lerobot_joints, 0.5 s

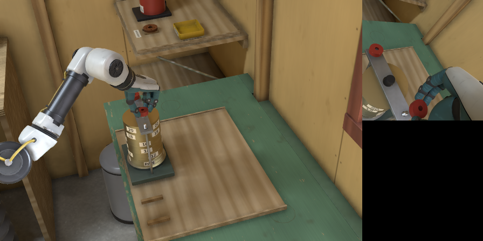R joints 21 42 104 43 -85 5, 508 -415 1073, 0 0 -100, 100 9 0, 22, tips 14 27 124, 24 64 125, 6 63 125, -10 43 56, -22 41 51. Torso joints 452. Base. Camera -99 -1299 1820, 51 61 -60, 73 -68 -7
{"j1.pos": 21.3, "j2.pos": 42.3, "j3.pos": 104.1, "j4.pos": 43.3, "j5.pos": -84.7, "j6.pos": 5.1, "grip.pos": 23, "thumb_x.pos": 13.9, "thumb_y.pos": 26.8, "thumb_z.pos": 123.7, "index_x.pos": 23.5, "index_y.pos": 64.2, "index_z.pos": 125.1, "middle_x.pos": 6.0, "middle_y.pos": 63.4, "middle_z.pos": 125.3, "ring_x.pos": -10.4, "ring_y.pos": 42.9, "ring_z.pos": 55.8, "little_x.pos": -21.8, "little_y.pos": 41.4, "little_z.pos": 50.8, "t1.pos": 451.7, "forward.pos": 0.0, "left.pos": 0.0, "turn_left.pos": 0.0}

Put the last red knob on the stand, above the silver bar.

{"j1.pos": 23.1, "j2.pos": 45.0, "j3.pos": 99.0, "j4.pos": 56.7, "j5.pos": -83.0, "j6.pos": -12.9, "grip.pos": 8, "thumb_x.pos": 15.2, "thumb_y.pos": 41.9, "thumb_z.pos": 119.6, "index_x.pos": 22.4, "index_y.pos": 56.8, "index_z.pos": 123.1, "middle_x.pos": 5.6, "middle_y.pos": 55.6, "middle_z.pos": 122.3, "ring_x.pos": -10.6, "ring_y.pos": 43.2, "ring_z.pos": 55.6, "little_x.pos": -21.4, "little_y.pos": 41.4, "little_z.pos": 50.8, "t1.pos": 451.7, "forward.pos": -0.2, "left.pos": 0.1, "turn_left.pos": 0.0}
